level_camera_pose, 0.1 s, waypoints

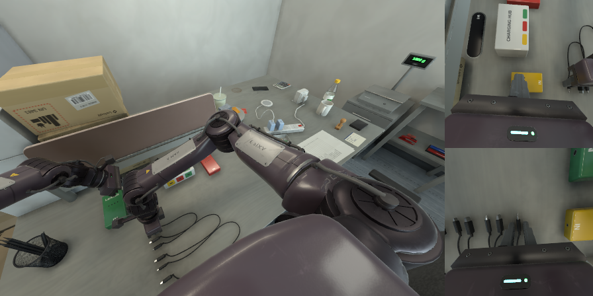R -268 653 164, -14 98 -10, -54 1 84, 18. L -366 564 312, 50 82 29, 50 0 -86, 0. Base. Camera 667, 0 74 68, 100 0 0
R433663291486598490446501584018 L409641328550582529550500414000 B500500500

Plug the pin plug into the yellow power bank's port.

R433663291486599491446500584000 L408641328549582529551500414000 B501499500
